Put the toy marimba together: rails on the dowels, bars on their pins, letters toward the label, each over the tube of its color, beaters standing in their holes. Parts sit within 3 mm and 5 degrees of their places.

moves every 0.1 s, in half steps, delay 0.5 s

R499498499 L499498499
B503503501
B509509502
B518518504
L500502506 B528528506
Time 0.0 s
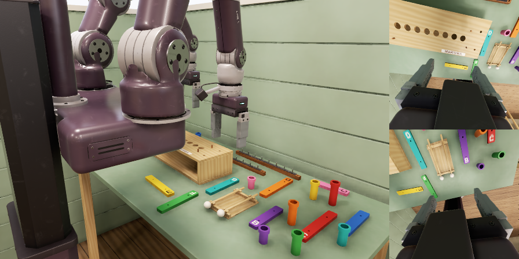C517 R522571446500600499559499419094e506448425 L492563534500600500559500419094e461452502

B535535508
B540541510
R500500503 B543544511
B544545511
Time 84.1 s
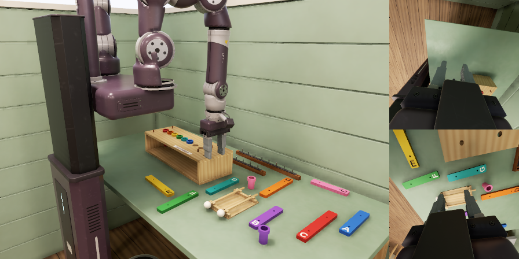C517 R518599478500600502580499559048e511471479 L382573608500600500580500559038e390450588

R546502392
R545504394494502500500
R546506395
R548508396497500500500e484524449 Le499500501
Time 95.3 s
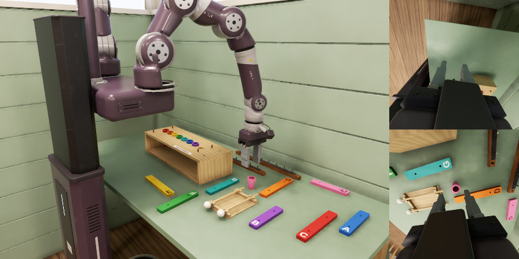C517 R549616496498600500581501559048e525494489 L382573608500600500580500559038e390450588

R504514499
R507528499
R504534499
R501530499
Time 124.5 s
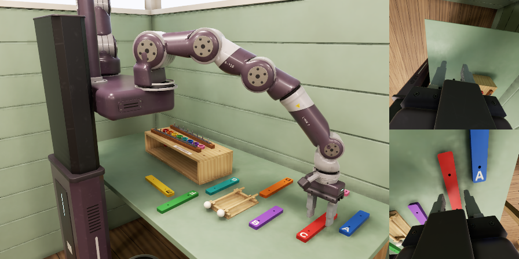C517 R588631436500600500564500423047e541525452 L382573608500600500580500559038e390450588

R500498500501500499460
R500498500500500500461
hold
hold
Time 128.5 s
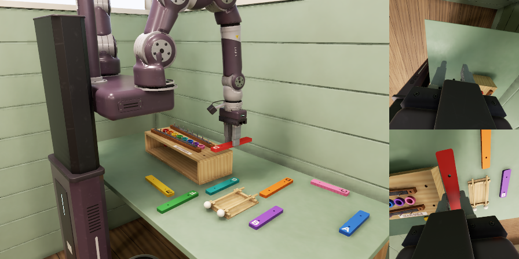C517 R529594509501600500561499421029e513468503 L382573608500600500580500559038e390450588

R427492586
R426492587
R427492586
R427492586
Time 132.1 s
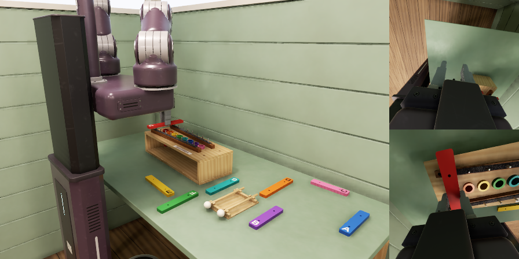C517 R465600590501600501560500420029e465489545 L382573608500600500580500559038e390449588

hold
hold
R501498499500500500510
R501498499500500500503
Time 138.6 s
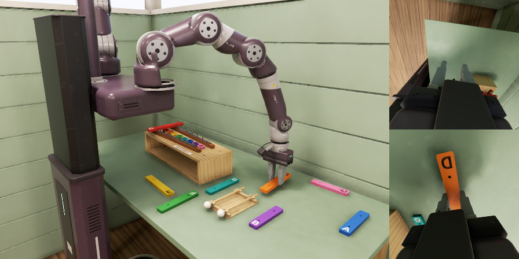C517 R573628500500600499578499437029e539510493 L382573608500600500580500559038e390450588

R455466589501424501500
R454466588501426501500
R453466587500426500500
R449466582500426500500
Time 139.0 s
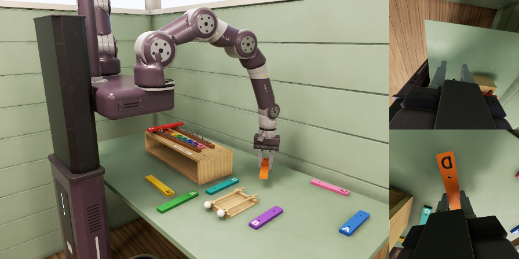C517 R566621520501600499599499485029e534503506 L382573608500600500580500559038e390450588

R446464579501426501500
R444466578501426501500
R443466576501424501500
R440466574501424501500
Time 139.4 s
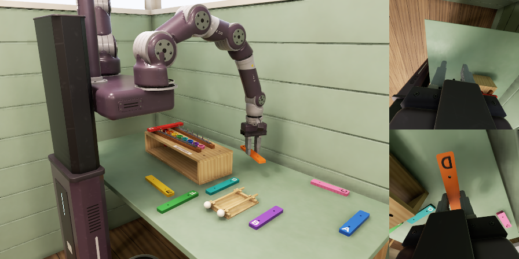C517 R556614539501600499592500540029e526498518 L382573608500600500580500559038e390450588

R437466571501426501500
R433464569501426501500
R431466566501426501500
R429466565501426501500
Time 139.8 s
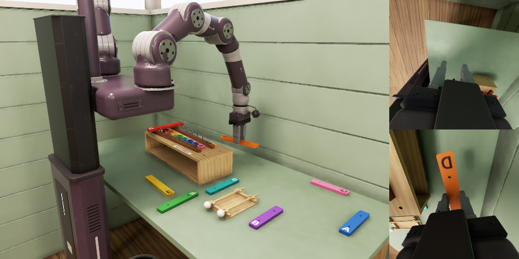C517 R544607557501600499556500583029e516493527 L382573608500600500580500559038e390450588

R428466563501426501500
R426466559501428501500
R431470552501432501500
R448476538501448501500
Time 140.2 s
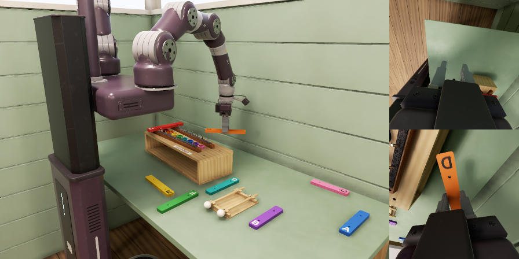C517 R530600572500600499504501600029e506489535 L382573608500600500580500559038e390450588

R467484523501468501500
R484492510501486501500
R496496501
hold
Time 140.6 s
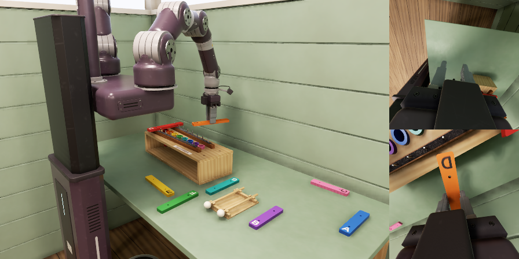C517 R514593586500600500448500585029e495487540 L382573608500600500580500559038e390450588

R500498497
B499501500
B493504500
B481511500
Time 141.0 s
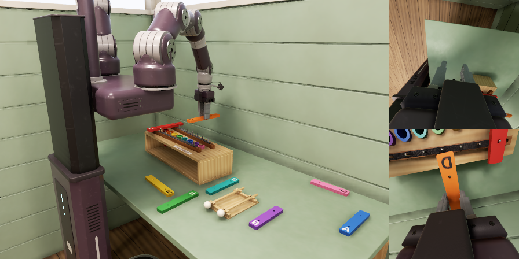C517 R511592589499600500440500580029e493486541 L382573608500600500580500559038e390450588

B468519500
B458525500
B453528500
B452529500
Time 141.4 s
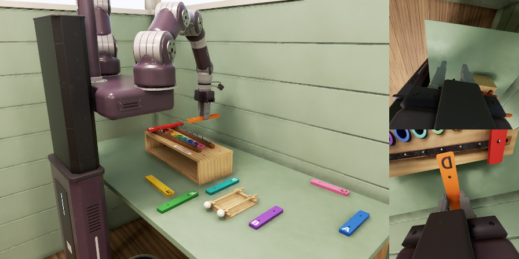C517 R509592588499600500440499580029e491486541 L381573608499600500580501559038e389450588

B454528500
B462523500
B473516500
B486508500
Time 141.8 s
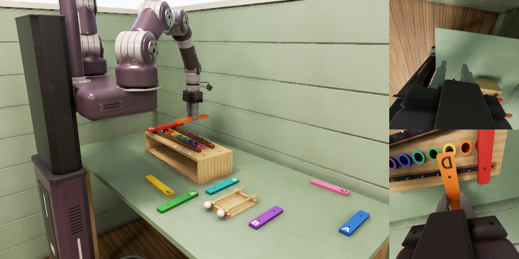C517 R490591585500600500440500580029e472486538 L361573604500600500580500560038e369449584

hold
hold
hold
hold
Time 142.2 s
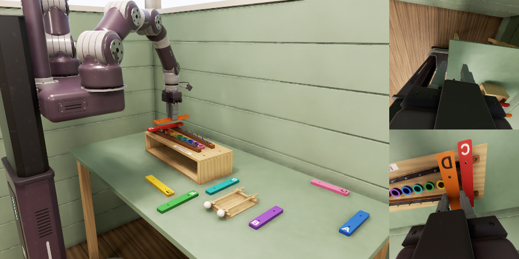C517 R469591582500600500440500580029e454486535 L341573601500600500580500559038e351449581

hold
hold
hold
hold
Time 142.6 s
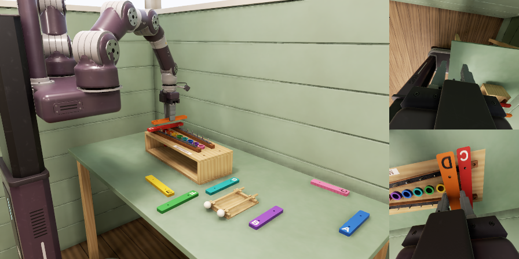C517 R471592582499600500440499580029e453486534 L343573601499600500580500559038e350449581

hold
R503508497
R503516497
R503520497
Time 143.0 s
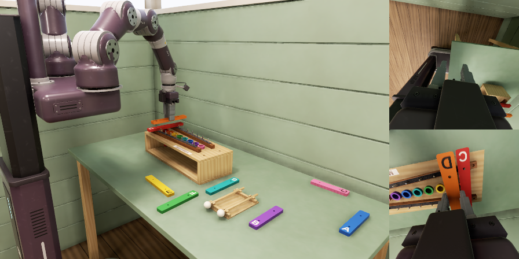C517 R470592582500600500440500580029e452486535 L342573601500600500580500559038e350450581

R503520497
R502512496
R500502497
hold
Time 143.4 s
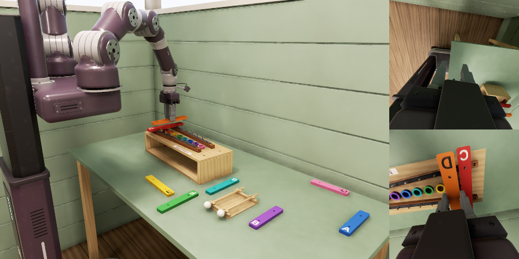C517 R471594582499600500440500580029e453488535 L342573601500600500580500559038e350450581

hold
R497502494
R496508493500502500500
R497508494
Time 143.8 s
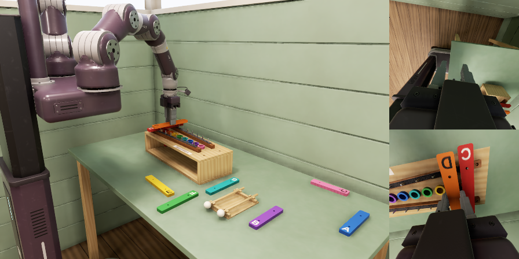C517 R471597582499600500440500580029e453490535 L342573601500600500580500559038e350450581

R500508497
R500508497
R500508497
R502506496
R502504496
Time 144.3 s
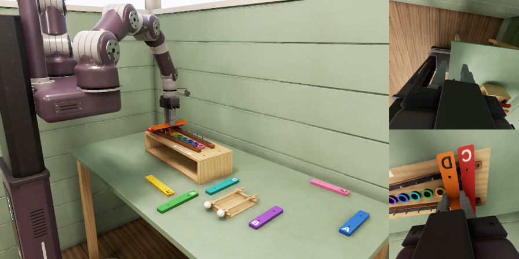C517 R471599581499600500440500580029e453491536 L342573601500600500580500559038e350450581

R500506494
R499508496
R499506499
R500504500
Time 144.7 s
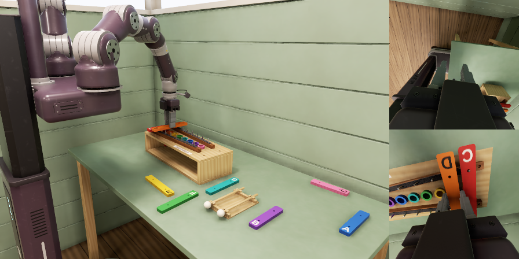C517 R471600581499600500440500580029e453493536 L342573601500600500580500559038e350450581

hold
hold
hold
R500498497500500500510
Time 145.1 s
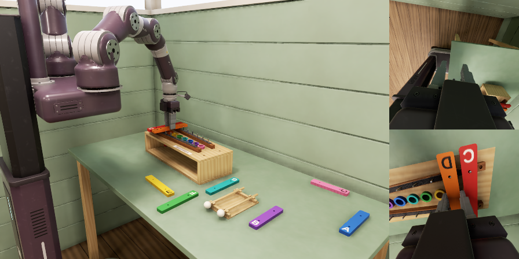C517 R471602581499600500440500580029e453494536 L342573601500600500580500559038e350450581

R500498497500500500503
R500496497
R499486499
R497476491500502500500
R492468469500512500500
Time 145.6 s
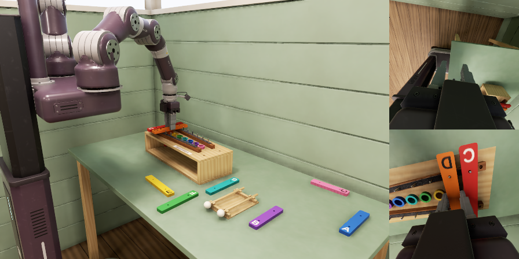C517 R471603581499600500440500580030e453495536 L342573601500600500580500559038e350450581

R486468444500524500500
R476478417500534500500
R471490397500544500515
R470500388499548501500
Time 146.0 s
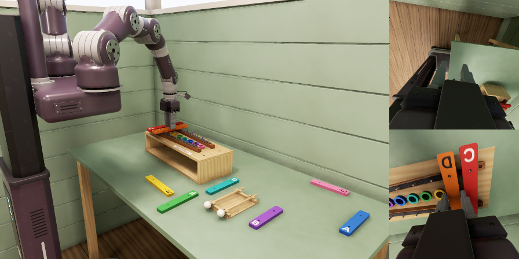C517 R470599580499600500442500581032e453492536 L342574602500600500580500559038e350450581

R470506388499548501500
R473506388497550500500
R476506388497554500500
R482508385499558501500
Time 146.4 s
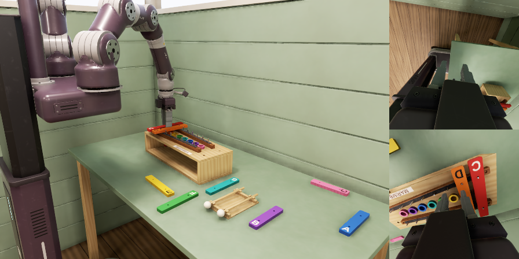C517 R466596565500600501462499592040e452480529 L342573601500600500580500559038e350450581

R489508384499560501500e511492462
R500510384497564500500e519498459
R508512384497568500500e542502468 Le501500499
R518518386500572500500e561512472
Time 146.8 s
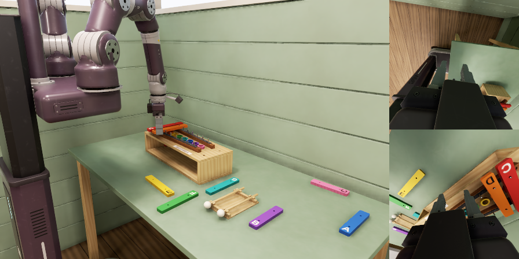C517 R460597539500600501504499600047e451473521 L342573601500600500580500559038e350450581

R522528393500572500500
R522554413497560500500
R516578438497542500500
R509590466499522499500
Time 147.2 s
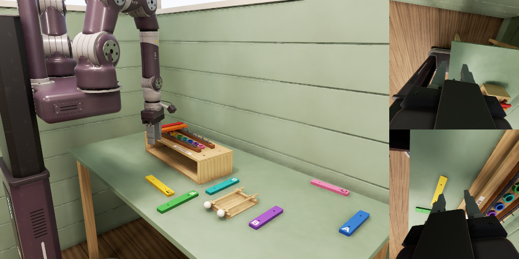C517 R460599514500600500551500586047e456472512 L342573601500600500580500559038e350450581

R505588487
R500568497
R500544500
R500522500
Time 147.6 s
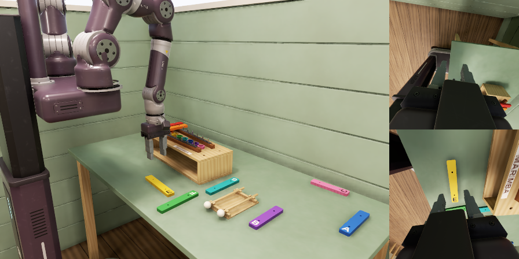C517 R463610499499600500579501562047e471483506 L342573601500600500580500559038e350450581

hold
hold
hold
R500512503
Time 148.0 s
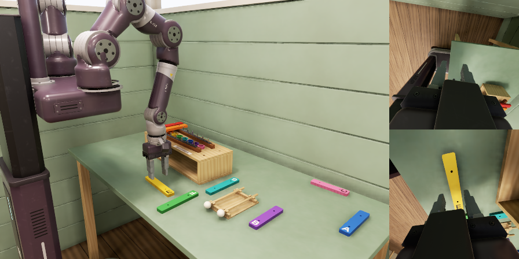C517 R464626498500600500580500559047e474499507 L342573601500600500580500559038e350450581

R500526506
R501532504
R501530501
R501516499
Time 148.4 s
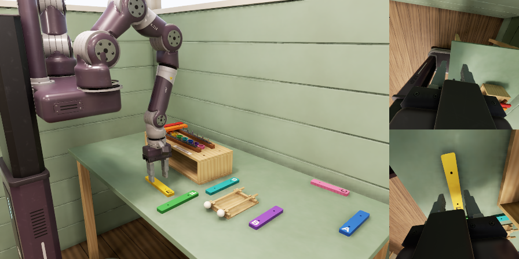C517 R464626498500600500580500559047e474500508 L342573601500600500580500559038e350450581

R500504497
hold
R499500499500500500460
R499500499500500500460
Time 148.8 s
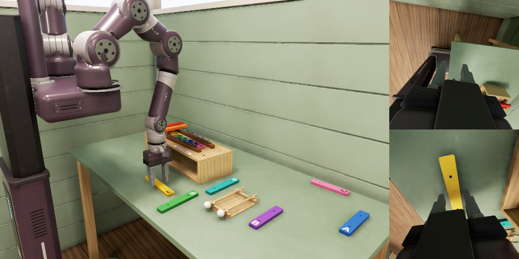C517 R464633499500600500580500559047e474506509 L342573601500600500580500559038e350450581

R501498499500500500460
R501498499500500500490
R500498497500500500490
R499500499501500499490
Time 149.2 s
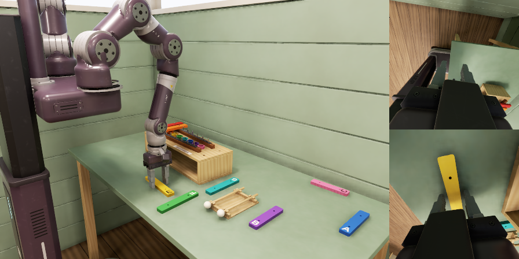C517 R464633499500600500580500559029e474507509 L342573601500600500580500559038e350450581

hold
R500498497500500500500
R500498497
hold
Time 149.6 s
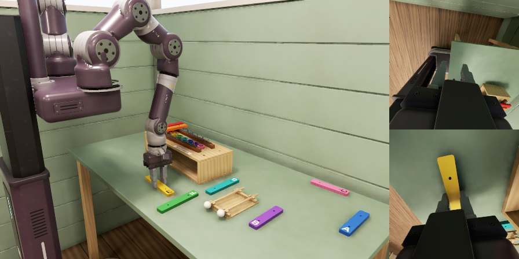C517 R464633499500600500580500559028e474507509 L342573601500600500580500559038e350450581

hold
R500486500
R500470500500502500500
R500450497500508500500
R499432499500514500500
R501412507500522500500
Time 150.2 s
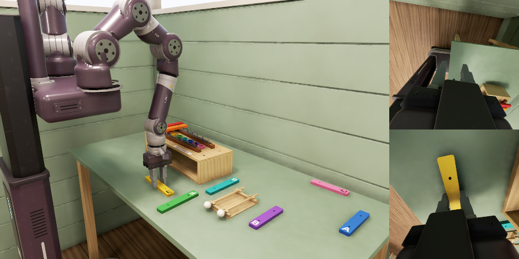C517 R464633499500600500580500559028e474507509 L342573601500600500580500559038e350450581

R504402518501530501500
R506404538500538503500
R507414557500546503500
R511434578500554503500
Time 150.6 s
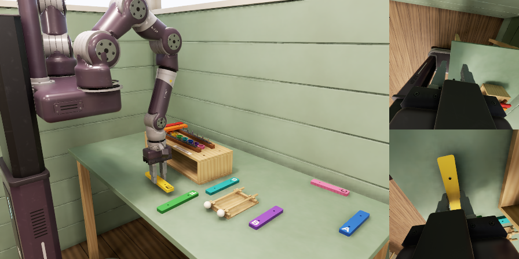C517 R464625499501600500583499556028e473497508 L342573601500600500580500559038e350450581

R516452595500558503500
R520468602501556501500e474480530
R520476605500556500500e475492529
R520478608500558500500e481502532
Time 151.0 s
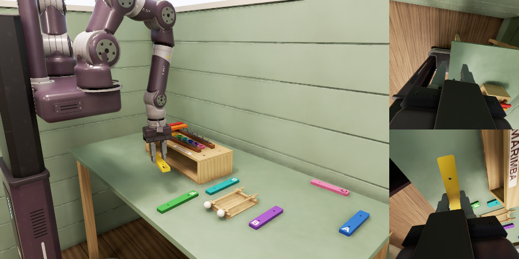C517 R465603507501600500595499530028e465475508 L342573601500600500580500559038e350450581

R516482606501556501500e489508535
R516482606504556502500e492514535
R517482605503556500500e494520534 Le499500501
R519482607501556501500
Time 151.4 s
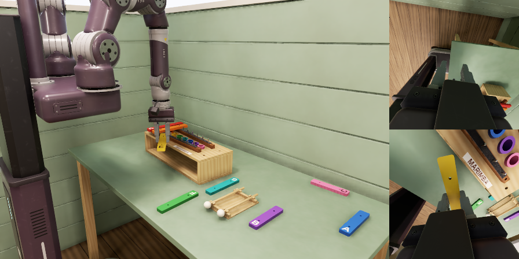C517 R469595528501600499599499488028e459470515 L342573601500600500580500559038e350450581

R519486604501554501500
R515504591503548500500
R511522570503538500500
R506532538503522500500
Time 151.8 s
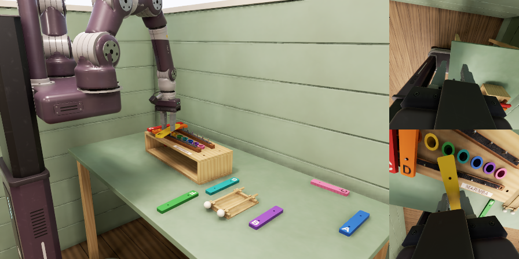C517 R472591549500600499588499453028e456473522 L342573601500600500580500559038e350450581

R503532511
R500520497
hold
hold
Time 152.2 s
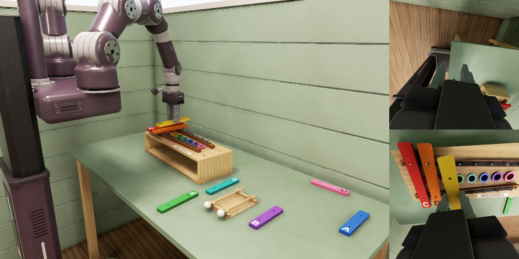C517 R476592571500600498562499421028e457482530 L342573601500600500580500559038e350450581

hold
R500506500
R500510500
R499510499
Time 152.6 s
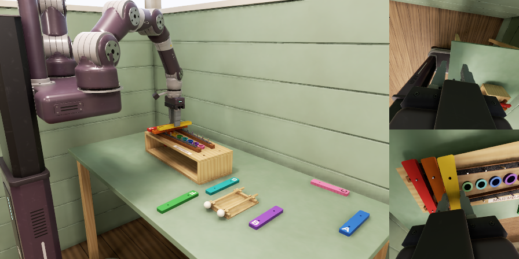C517 R477596573500600499559500419028e457486532 L342573601500600500580500559038e350450581

R499508499
R500508497
R500508497
R500506494
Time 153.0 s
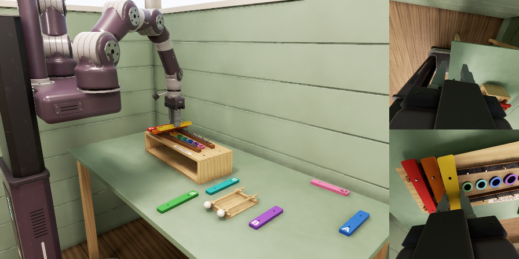C517 R477598573500600499559500420028e457487532 L342573601500600500580500559038e350450581

R500506494
R502506496
R500508497
R499506499
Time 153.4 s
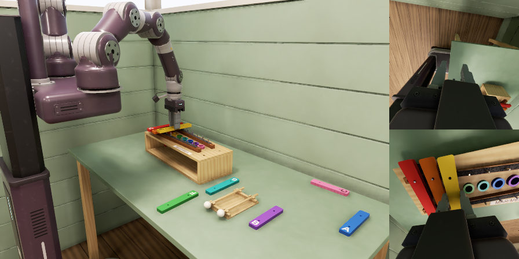C517 R476600573500600499559500420028e457489533 L342573601500600500580500559038e350450581

R500504500
R500500500
hold
hold
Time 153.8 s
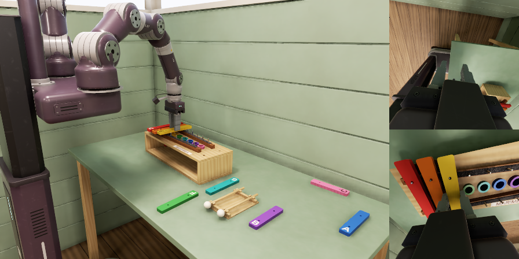C517 R477602573499600499559500420028e458491533 L342573601500600500580500559038e350450581

hold
R500500497500500500510
R500500497500500500503
R500494497
